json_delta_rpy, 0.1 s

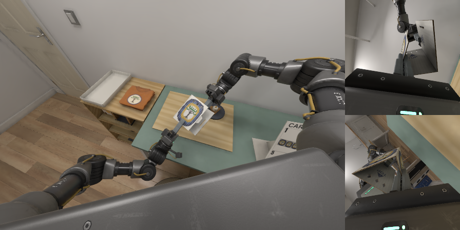R 445 -245 221, -43 74 -52, -5 -59 -80, 1. L 400 -125 224, 47 -71 53, 47 -31 -82, 2. Base. Camera 121 -16 688, 57 -12 -81, -21 -98 0

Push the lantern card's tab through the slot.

{"right": {"position": {"x": 0.3, "y": 1.2, "z": 1.8}, "rotation": {"roll": -1.2, "pitch": 0.9, "yaw": -0.8}, "grip": 0.00}, "left": {"position": {"x": 1.3, "y": -0.6, "z": -1.4}, "rotation": {"roll": 0.8, "pitch": -1.4, "yaw": 1.1}, "grip": 0.00}}
